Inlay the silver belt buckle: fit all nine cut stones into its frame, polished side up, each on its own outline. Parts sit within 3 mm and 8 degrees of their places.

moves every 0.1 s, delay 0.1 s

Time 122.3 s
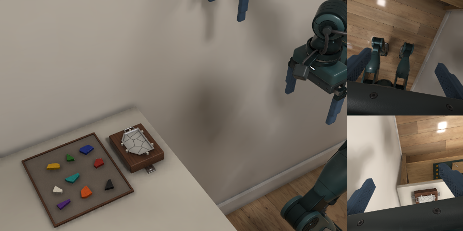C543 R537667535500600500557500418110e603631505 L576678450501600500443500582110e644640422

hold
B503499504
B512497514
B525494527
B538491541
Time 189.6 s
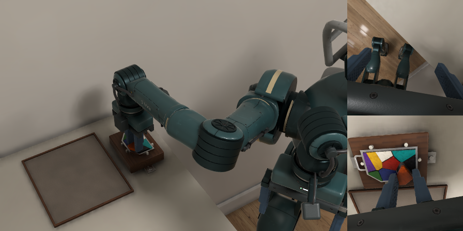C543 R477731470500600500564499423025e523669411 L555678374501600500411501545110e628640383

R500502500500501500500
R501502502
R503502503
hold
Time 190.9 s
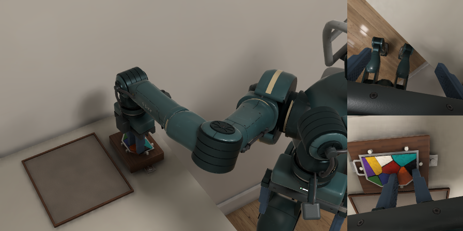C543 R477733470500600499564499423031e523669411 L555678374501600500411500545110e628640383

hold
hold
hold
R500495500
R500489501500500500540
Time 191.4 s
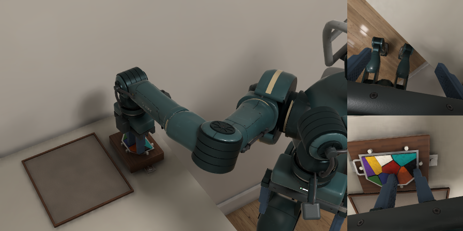C543 R477733470500600499564499423029e523669411 L555678374501600500411501545110e628640383

R501480505500500500540e503487504
R503473510500500500540
R505470516500500500540
R505473519500500500540
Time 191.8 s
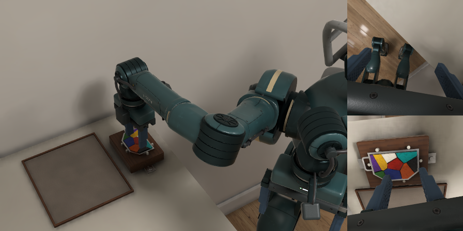C543 R478724473500600500564500423056e523663414 L555678374501600500411501545110e628640383

R504480515500500500540
R502488510500500500540
R501495504
hold
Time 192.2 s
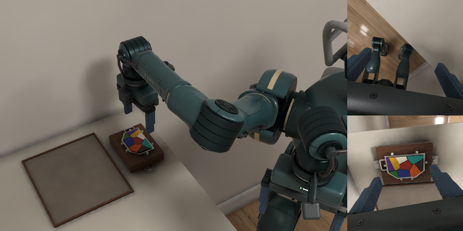C543 R480716479500600500563500423092e522660417 L555678374501600500411500545110e628640382

hold
hold
hold
hold
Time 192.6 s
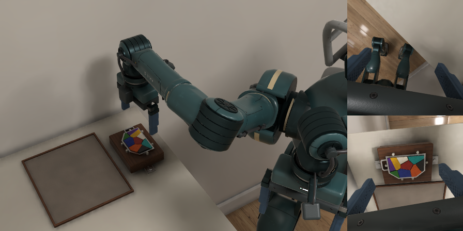C543 R480716479500600500564500423109e522660417 L555678374501600500411500545110e628640383

hold
hold
hold
hold
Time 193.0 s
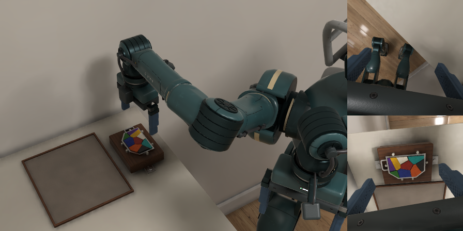C543 R480716479500600500564500423109e522660417 L555678374501600500411500545110e628640383

hold
hold
hold
hold
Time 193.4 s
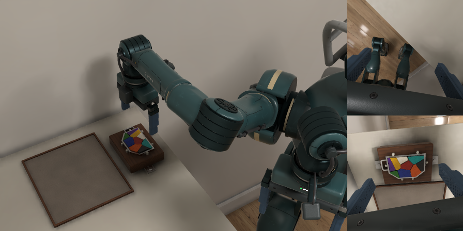C543 R480716479500600500564500423109e522660417 L555678374501600500411500545110e628640383

done
